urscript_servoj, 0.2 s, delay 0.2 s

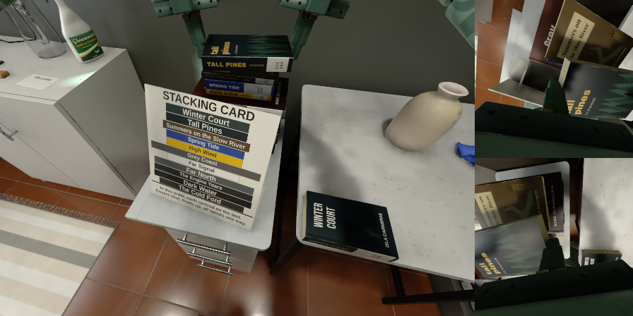R joints 122 2 -79 41 144 -129 84, 659 -41 1009, 0 15 -99, 7 -99 -15, 0. L joints 128 24 -94 64 151 -118 87, 642 150 1006, 2 -16 -99, 9 -98 16, 0. Torso joints 162. Base. Head 9 52. Camera 227 12 1186, 61 9 -78, 15 -99 0
servoj([2.1344, 0.0420, -1.3769, 0.7145, 2.5151, -2.2498, 1.4696]) # right
rq_move(255) # right
servoj([2.2394, 0.4223, -1.6327, 1.1112, 2.6362, -2.0606, 1.5129]) # left
rq_move(255) # left
set_torso([0.162])
set_base([0.000, 0.000, 0.0000])
set_head([0.1500, 0.9002])

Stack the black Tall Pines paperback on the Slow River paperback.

servoj([2.1309, 0.0448, -1.3662, 0.7304, 2.5192, -2.2275, 1.4704]) # right
servoj([2.2362, 0.4197, -1.6208, 1.1186, 2.6404, -2.0410, 1.5097]) # left
set_base([0.006, 0.011, -0.0144])
